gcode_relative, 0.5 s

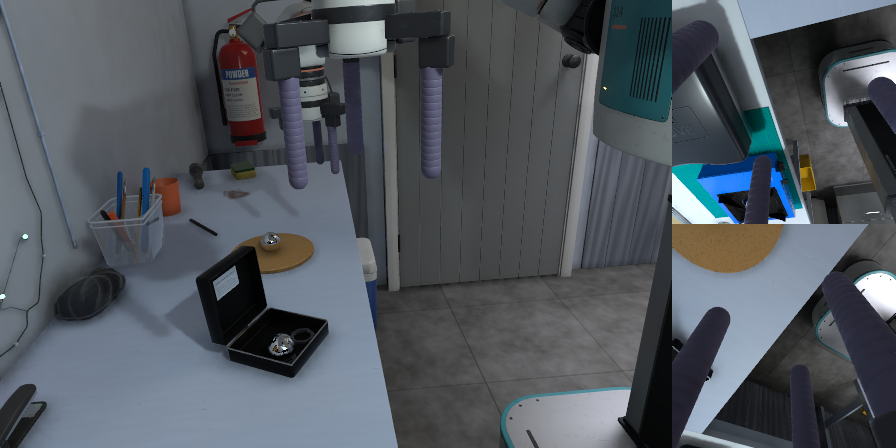R 659 -135 193, -1 -1 -100, -17 -99 1, 76. L 609 367 339, 0 0 -100, 0 -100 0, 116. Camera 644 812 465, -1 -92 -39, -100 4 -7

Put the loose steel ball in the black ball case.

T1 G91 G1 X78.4 Y-10.5 Z-81.2 A0.1 B0.0 C-4.4 S75.7
